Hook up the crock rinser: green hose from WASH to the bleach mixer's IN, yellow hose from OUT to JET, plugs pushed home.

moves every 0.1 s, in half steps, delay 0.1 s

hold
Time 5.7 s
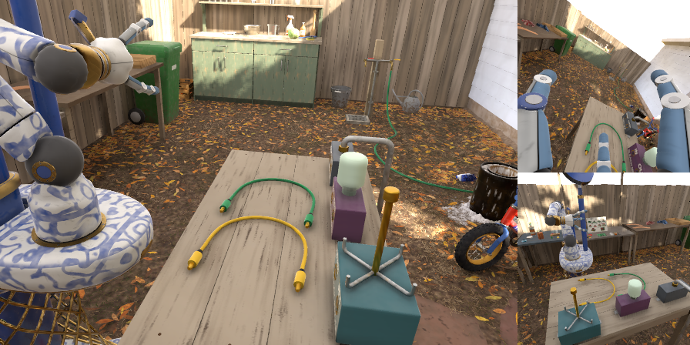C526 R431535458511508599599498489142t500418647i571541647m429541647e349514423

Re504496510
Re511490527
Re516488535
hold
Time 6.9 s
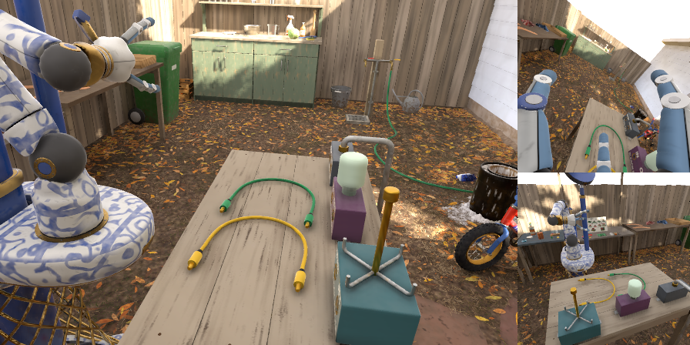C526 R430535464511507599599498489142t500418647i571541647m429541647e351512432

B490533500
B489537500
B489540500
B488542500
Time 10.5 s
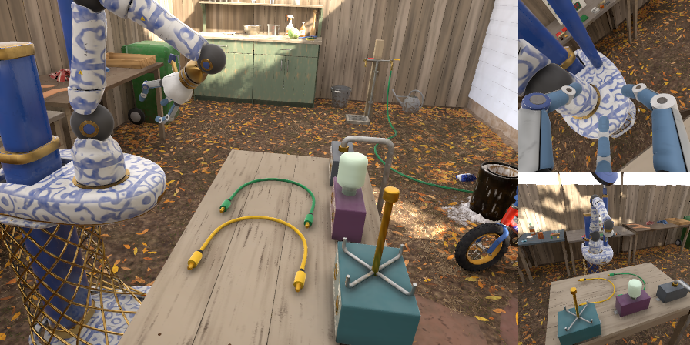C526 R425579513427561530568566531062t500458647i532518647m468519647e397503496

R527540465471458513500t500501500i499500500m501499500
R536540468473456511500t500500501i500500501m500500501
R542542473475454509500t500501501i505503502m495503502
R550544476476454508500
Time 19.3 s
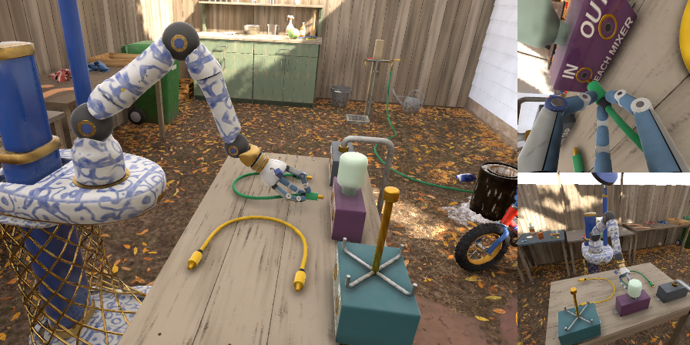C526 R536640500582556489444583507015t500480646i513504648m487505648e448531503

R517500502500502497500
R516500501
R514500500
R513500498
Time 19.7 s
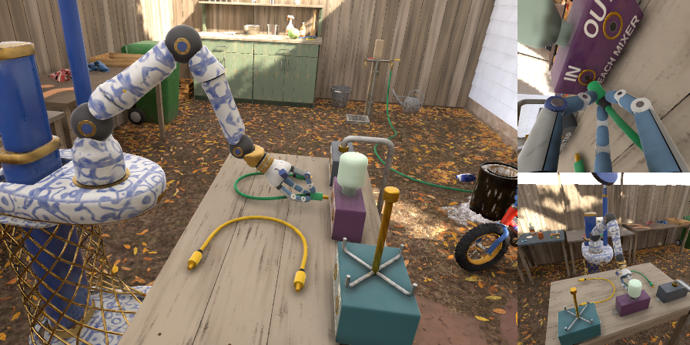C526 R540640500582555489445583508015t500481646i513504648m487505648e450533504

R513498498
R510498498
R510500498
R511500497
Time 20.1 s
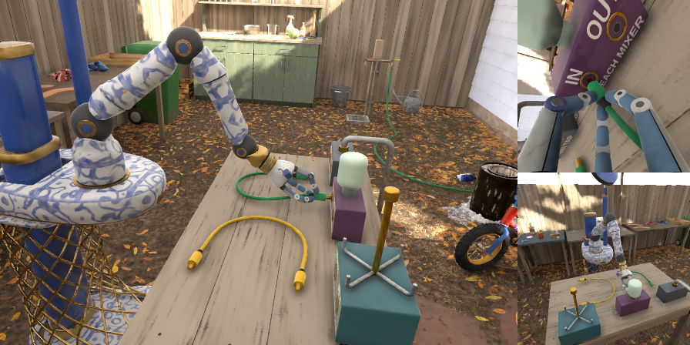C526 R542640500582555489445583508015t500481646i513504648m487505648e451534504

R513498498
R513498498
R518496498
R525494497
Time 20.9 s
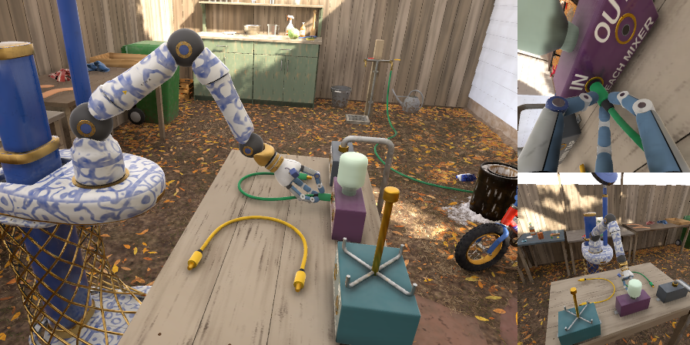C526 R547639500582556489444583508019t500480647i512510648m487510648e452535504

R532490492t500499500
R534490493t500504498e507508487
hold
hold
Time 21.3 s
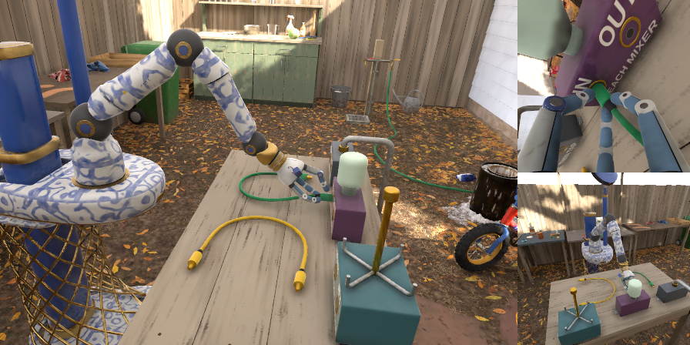C526 R548638499581557489443582508024t500477648i513513648m488513648e452535503

hold
R517498497i486490494m513490494
R507500498i495496498m505496498
R496502499t500499500i500501500m500501500
R486504500t500498500i501502500m499502500
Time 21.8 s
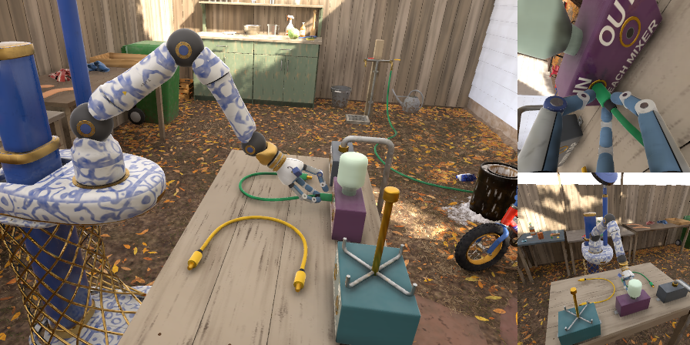C526 R548638499582557489444582508023t500478647i514513649m487513648e452535502

R479500502t500497500i501502500m499502500
R475488506t500497500i502502500m499502500
R469468523t500495500i508502499m492502499
R463452548500498500500t500491499i511503498m488503498
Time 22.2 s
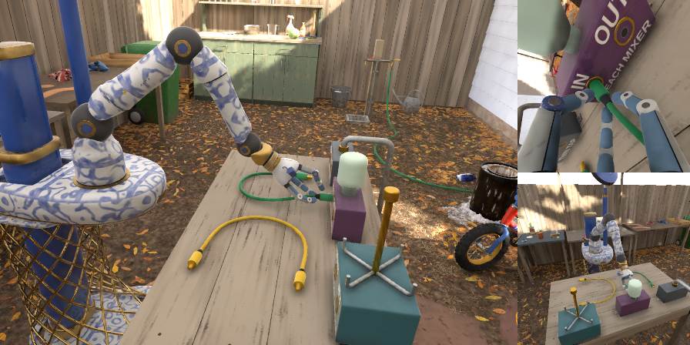C526 R544638500582555488445583508028t500475647i515514649m486515649e450533502

R455460579499496501500t500489499i513503498m486503498
R450476602500494503500t500494499i509502499
R451494616500494503500t500499500m495501500
R453506616501494501500t500502500m498500500
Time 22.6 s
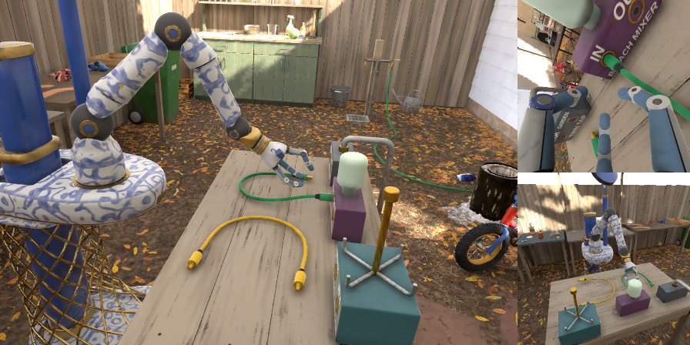C526 R535630516582556491444583506051t500464646i528517647m473517647e441525511

R456520616501494501500
R462528610500494503500
R473534595499494501500e499526559
R482540574499494501500
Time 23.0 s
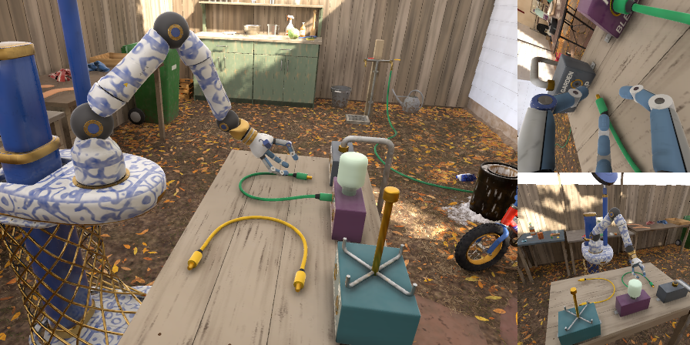C526 R525633540582557495443582504052t500466646i530517647m471517647e438527523

R493536545i500499500
R499530521
R502516507
hold
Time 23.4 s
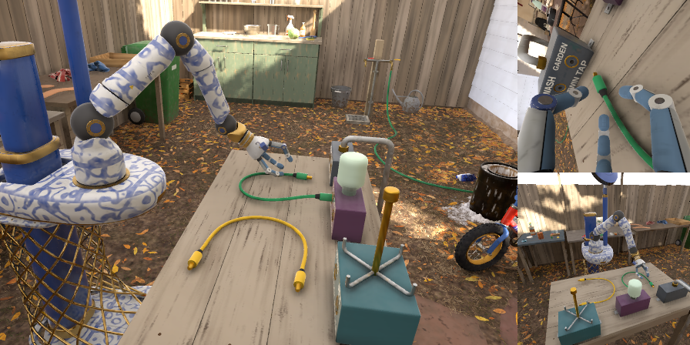C526 R523641552582557496443582502052t500466646i530517647m471517647e440533531

R500500500
R500500500
R503500503t500502500i497499500m502498500
R514504508500506500500t500505500i495498500m504497500
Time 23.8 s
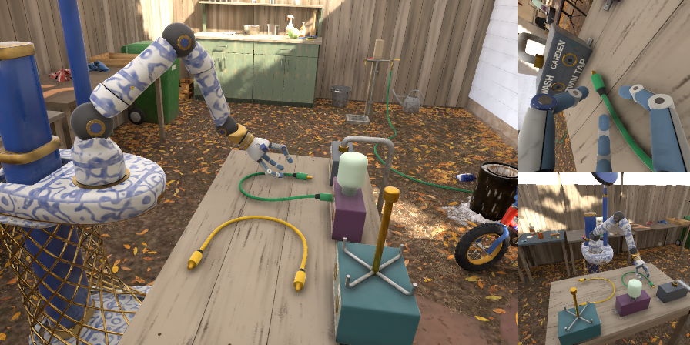C526 R523642552582557497443582502052t500466646i530517647m471517647e441534531

R527510515500512500500m504497500
R534518516500516500500t500505500i496497500m504497500
R534522513500518500500t500504500i496497500m504498500
R531522508500518500500t500504500i496497500m504498500
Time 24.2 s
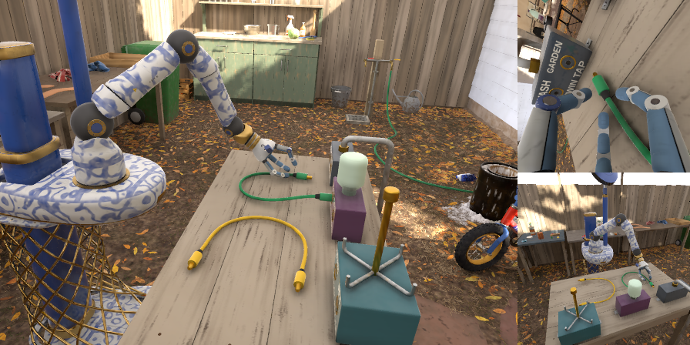C526 R529645555581557489443582507040t500472646i524514647m475514647e442539535

R526520502500518500500t500504500i495498500m505498500
R517516500501516499500t500504500i495498500m504498500
R511510500501512499500t500504500i495498500m504497500
R507508498500508500500t500504500i496498500m504498500
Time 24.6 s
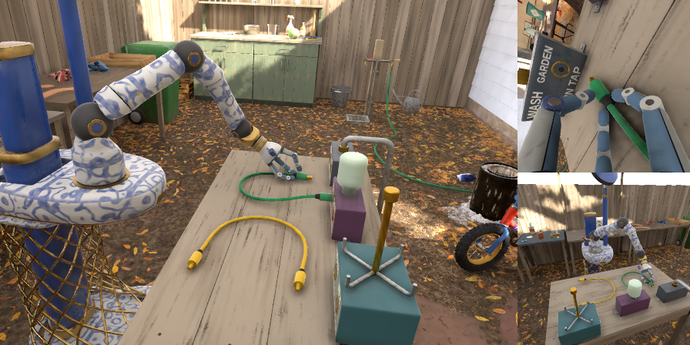C526 R534648555579557479445582515028t500477646i519510646m481510646e445546539

R506506500500506500500t500504500i496499500m504499500
Rt500504500i496499500m504499500
R500504500t500499500i496500500m504500500
Rt500499500i500502501m504499501
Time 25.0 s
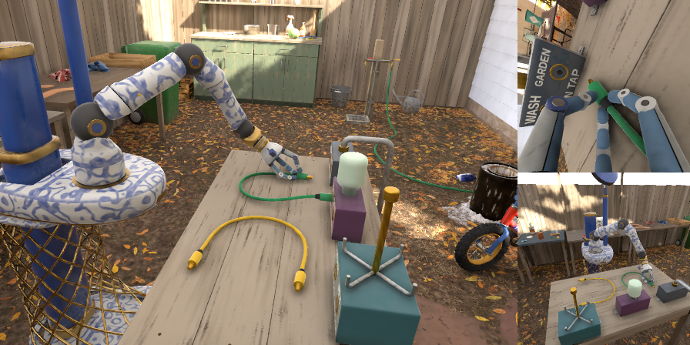C526 R535649555578557476445582517019t500481647i515507646m485507646e446548540

Rm504499501
Rt500502500i490497499m510496498
Rt500504499i482493493m519491490
Rt500506499m519492490
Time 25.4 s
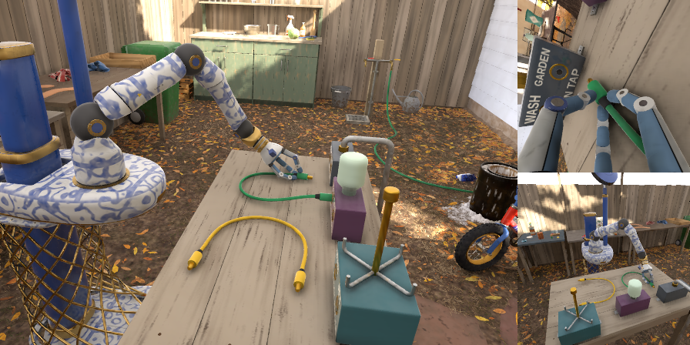C526 R535649555578557476445582517017t500479647i514505647m488505647e446549540

Rt500508498i483496492
Rt500510497m518494490
Rt500511495
Rt500512494
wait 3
R496484507
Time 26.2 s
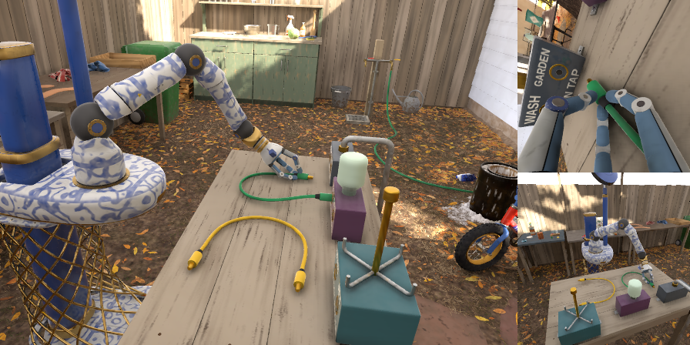C526 R535649555579557476446582517015t500480647i514505647m488505647e446549540

R493468519500498500500
R498454542500494500500
R509450563500490500500
R523462577500488500500
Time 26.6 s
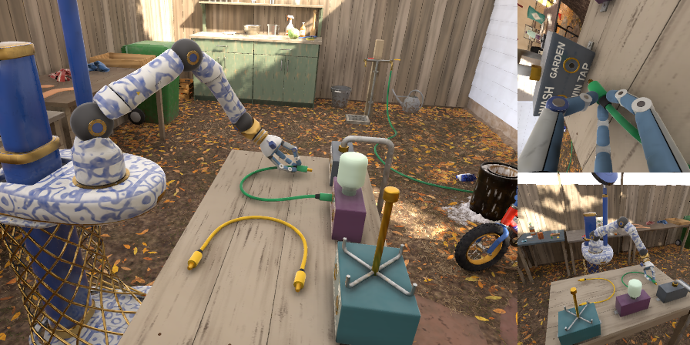C526 R535642562579557478445582515014t500482646i514505648m488505647e444545540

R535480580500486500500
R543496565500488500500
R545504548500490500500
R537506527501494499500
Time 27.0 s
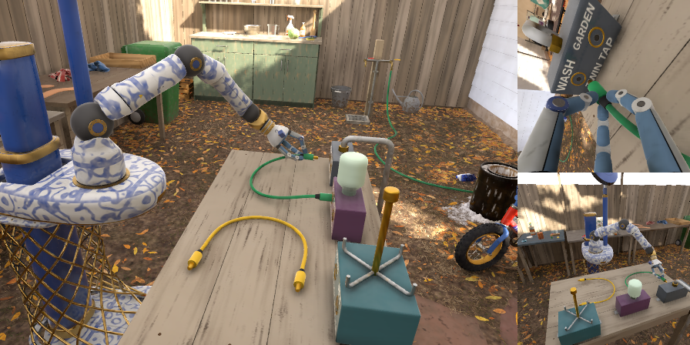C526 R542639577580557485443582510014t500482646i514505648m489505647e445550543

R529506511
R516504501
hold
hold
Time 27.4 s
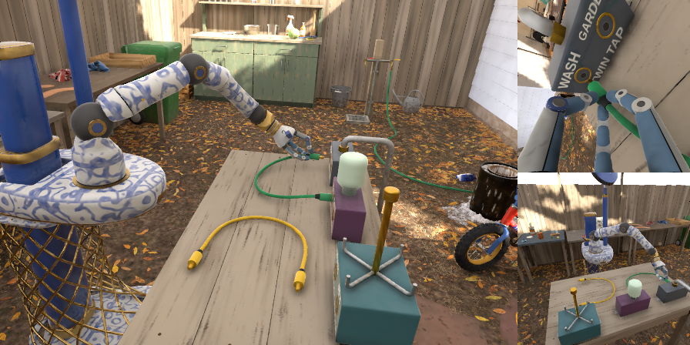C526 R547640579581557486444582510014t500482646i514505648m489505647e448556544

hold
R506498500500500497500
R510498501
R514500502498502496500
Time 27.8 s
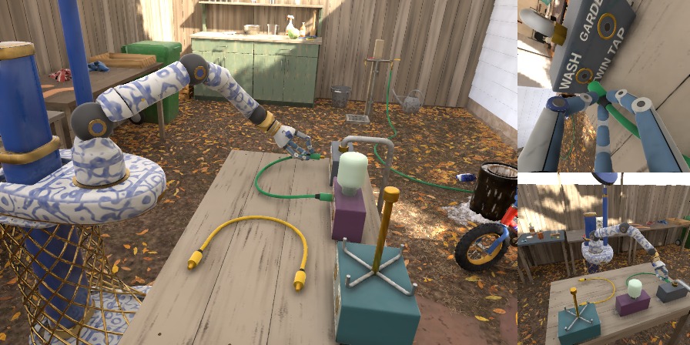C526 R548640579582556487445583510014t500482646i514505648m489505647e448556544

R516500501500502494500
R514500500500502494500
R511498500498502496500
R511500500
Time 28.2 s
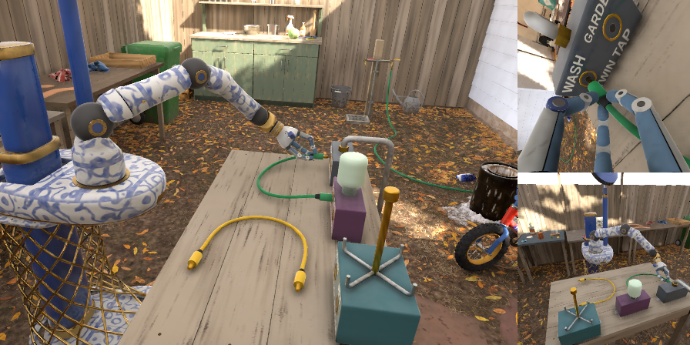C526 R551640579583553485448585510014t500482646i514505648m489505647e448560545

R511500500
R513498498501500499500
R511500497
R513500498
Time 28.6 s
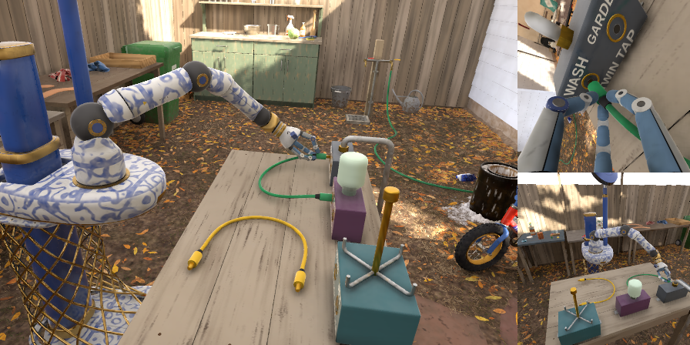C526 R554640579584552485448585510014t500482646i514505648m489505647e449562545

R514498497
R518496495
R523494497
R523494497t500496502
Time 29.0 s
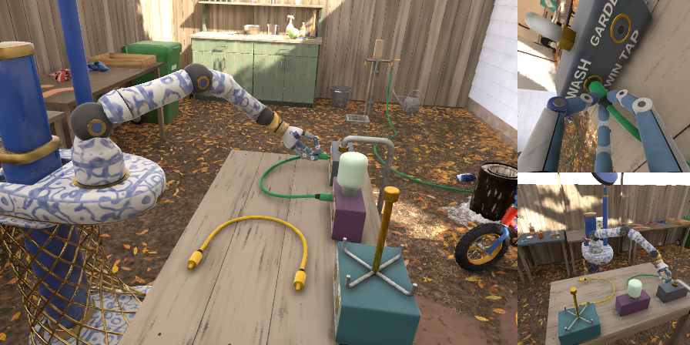C526 R556640579584553485448585510014t500484645i514507648m489507647e450564544

R525492494t500492503
R530492492t500489504i483492491
R532490492t500495502
R532490489t500502499
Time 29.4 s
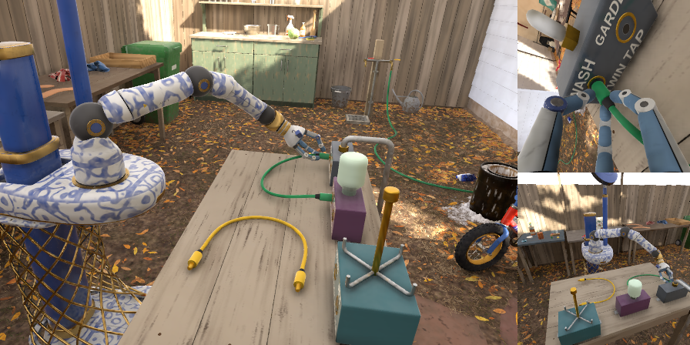C526 R558639580583554485447584510022t500476648i516511648m491509647e451566544

R532490489t500505498
hold
hold
hold
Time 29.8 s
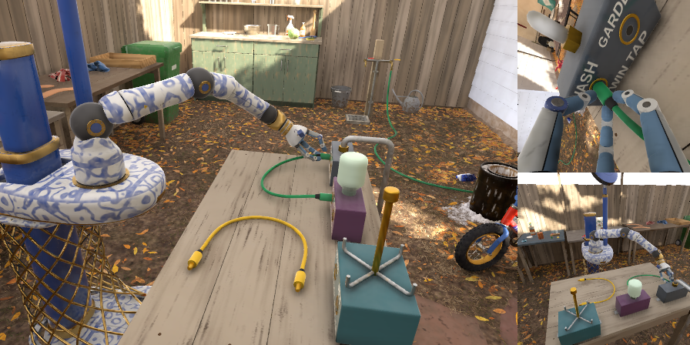C526 R559638579583554485447584510022t500480647i517514649m492511646e452567543

R515496493i485490494m510490494
R506498494i496497499m503497499
R494500494t500499500i500501500m500501500
R486502495t500498500i501501500m500501500
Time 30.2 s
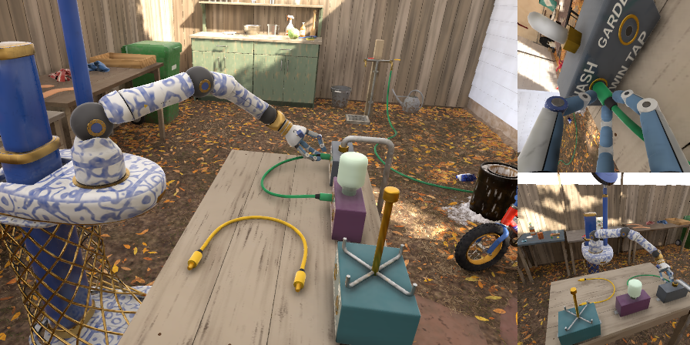C526 R559638579583553485448585510022t500480647i518514649m491511647e452566543

R480500498t500497500i502501499m500501499
R474490498t500497500i503502500m500502499
R464472480500504500500t500494500i506503499m494503499
R451462453499512501500t500490500i509503499m484505500
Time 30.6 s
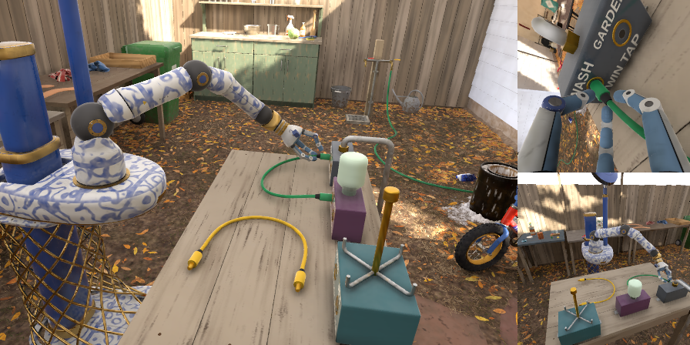C526 R554637578584552485449585510028t500476647i520515649m488513647e450561544

R437466427499524501500t500489500i509503498m482506498
R430476411500534503500t500494500i506501499m487503500
R428484401500538503500m495501500
R428490396500540503500e481454476
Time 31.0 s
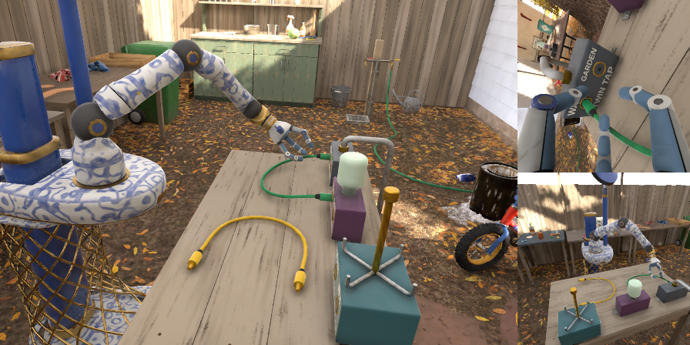C526 R541630562579553470451585520052t500466647i528518647m470518646e443546542

R428494396500540503500e485460475
R428496396500538503500
R431498396500538503500
R429502394499538504500
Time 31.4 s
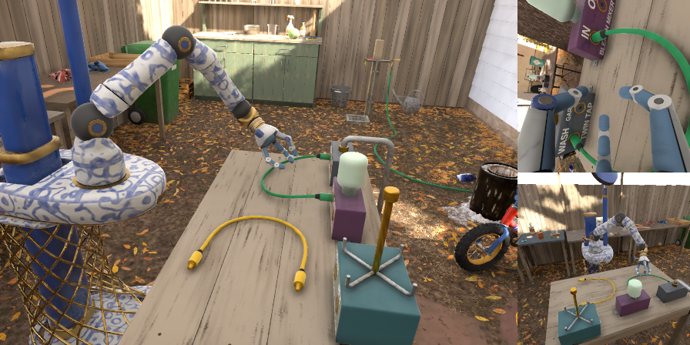C526 R525629539568554450457584533052t500466647i529517647m471518646e439536536

R431504396499538504500
R431504396500538503500
R432504394501538501500
R432506394500538503500
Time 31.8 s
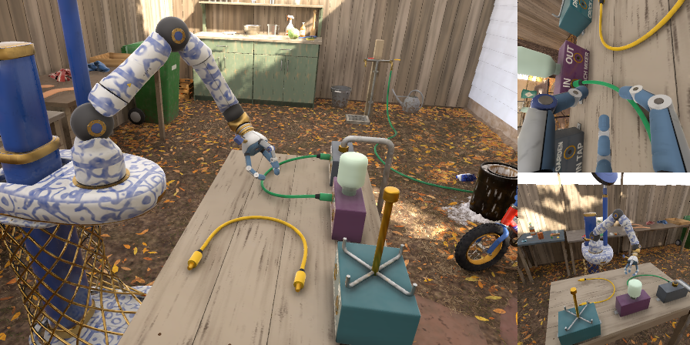C526 R510630515552555435467584544052t500466647i529517647m471518646e436530531

R432508394500538503500i500499500
R434510393500538503500
R434510393501538501500
R434512393501540501500
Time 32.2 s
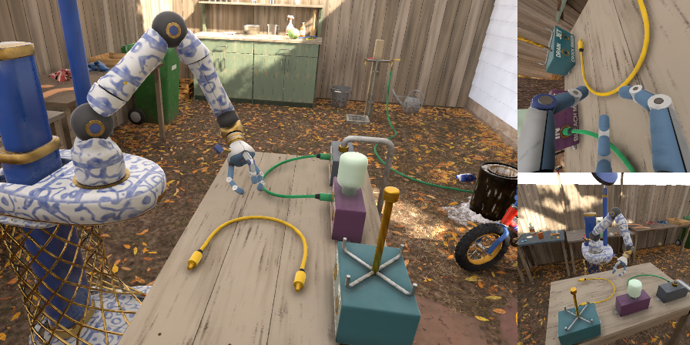C526 R495631492532556424479583552052t500466647i529517647m471518646e436526525

R435514394501540501500
R435516394501540501500
R438518394501540501500
R441522397501542501500
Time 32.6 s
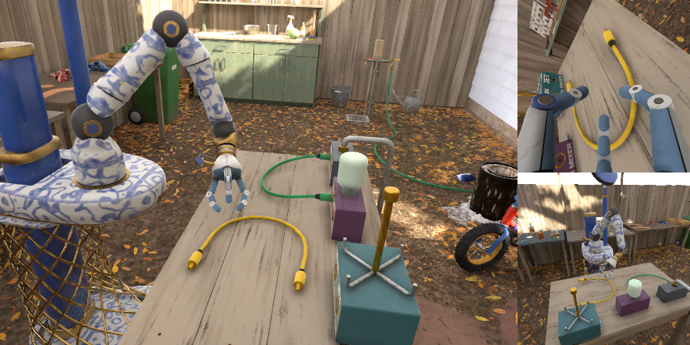C526 R480634469509557418495582557052t500466647i529517647m471518646e438525518

R448522412501538501500
R459524430500532500500
R473522453500522500500
R488518472500510500500
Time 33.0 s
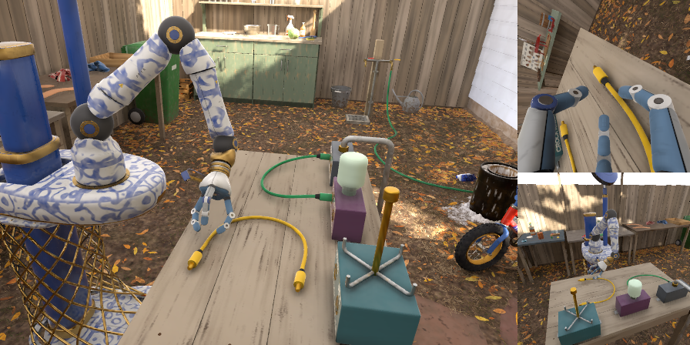C526 R469640451487557419509582556052t500466647i529517647m471518646e444528510

R495510487
hold
hold
hold
R498506487500502500500t500506500i495497500m503497501
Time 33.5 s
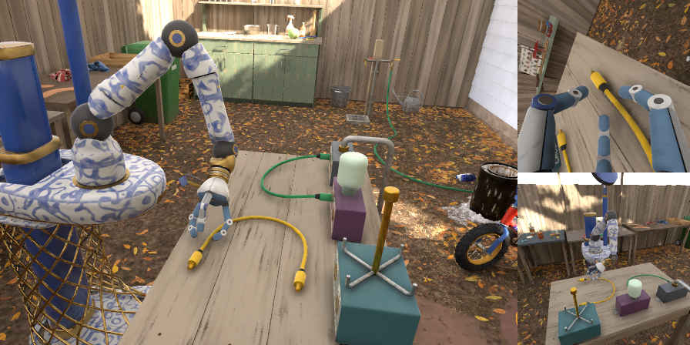C526 R468641448485557419511582556052t500466647i529517647m471518646e447530508

R497512475
R496516466500502500500t500506500i495497500m504497500
R496520466500502500500t500506500i495497500m505497500
R495522468500502500500t500506500i495497500m506497500
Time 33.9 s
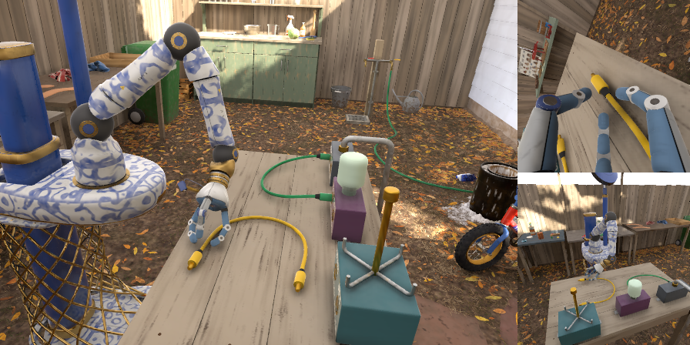C526 R467644444484557420512582556042t500472647i525514647m473515647e449532507

R495520473500502500500t500506500i495497500
R495516482500502500500t500506500i495497500m505497500
R498510487t500506500i495497500m506497500
R498508490t500506500i495498500m505498500
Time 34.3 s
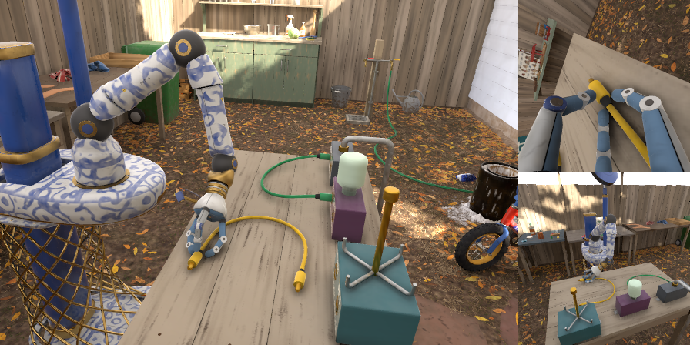C526 R466648438483557420512582556027t500479647i519510647m479511647e452536504

Rt500501500i495499500m505499500
Ri495499500m505499500
Ri499501500m505498500
R499504499t500502499i498500500m501501500
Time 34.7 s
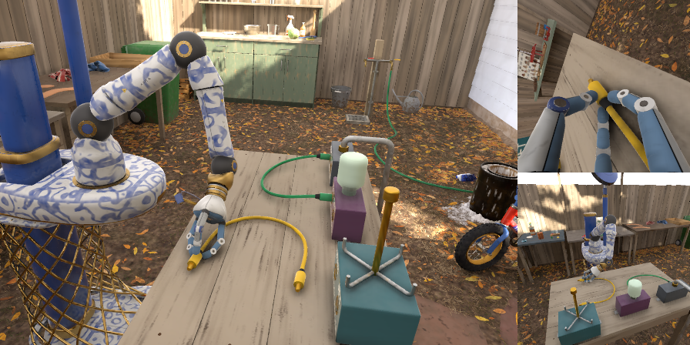C526 R466649437483557420512582556018t500481647i514507647m485507647e453537504

Rt500517492i481491489m518491489
Rt500504498i491497498m509497498
Rt500494500i481492490m519492491
Rt500491501i479492488m520492490
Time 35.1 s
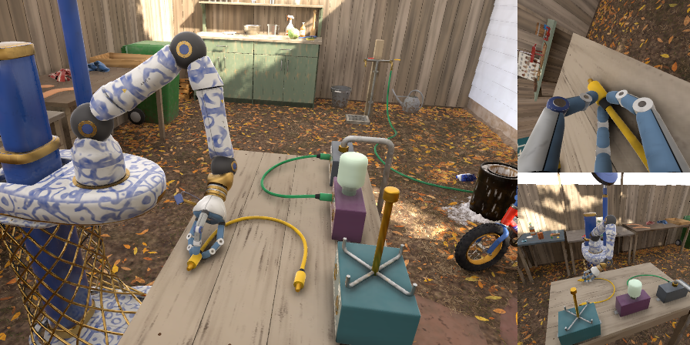C526 R466649437483557420512582556016t500482647i513506647m487506647e453537504

Rt500492501
Rt500497501i479496489m520497490
Rt500503501i479498490
Rt500505500
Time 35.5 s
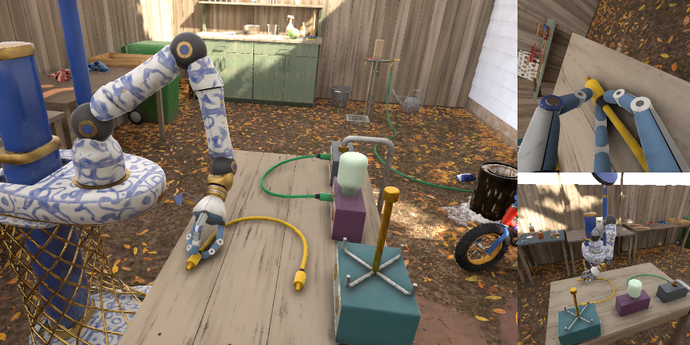C526 R466649437483557420512582556019t500472648i512502646m487502647e453537504

hold
R500500500500502500500
Rt500506498
Rt500509497
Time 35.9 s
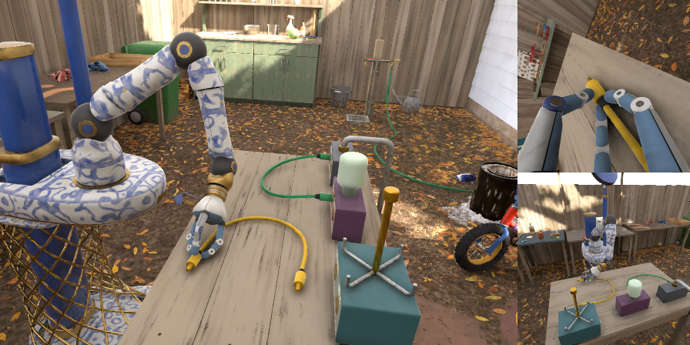C526 R466649437482557420513582556018t500475649i512503646m487503647e453537504

Rt500511496
Rt500512495
R501498499500498500500t500512495i479496489
R503488489500490500500t500512495m520495490
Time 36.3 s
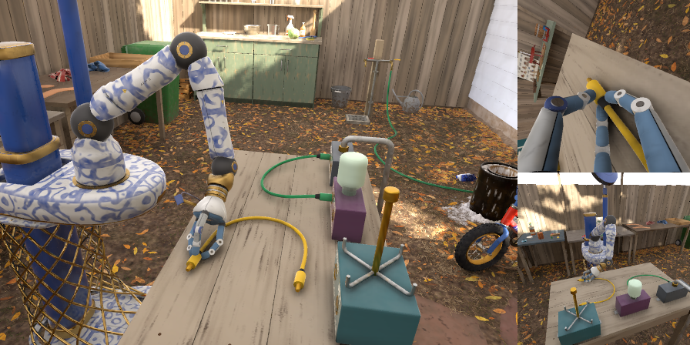C526 R466649437482557420513582556016t500479647i512504647m487504647e453537504

R505478474500480500500
R509468447500472500500
R512462426500466500500
R511466419500464500500
